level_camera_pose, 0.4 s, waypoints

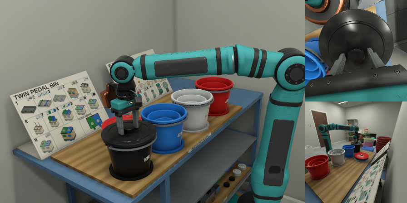R -111 532 1078, 0 100 0, -70 0 -72, 62. Camera 722, -2 37 93, 100 4 0
R472633519500600500430500428062

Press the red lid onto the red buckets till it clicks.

R472627521
